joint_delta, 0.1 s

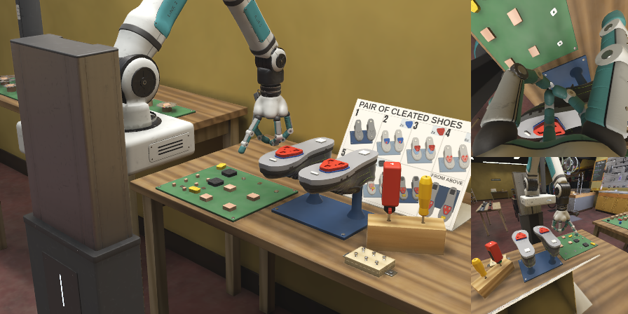R joints -1 34 110 0 35 80, 562 11 173, 1 0 -100, 19 -98 0, 10, tips 0 -13 132, 104 -34 136, 8 11 132, -8 10 132, -104 -34 137. Torso joints 763. Base. Camera -800 -1197 809, 66 66 -35, 70 -71 -2

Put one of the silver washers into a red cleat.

R546449518499539505498t500501500i500500500m500500499r501500499l500500500
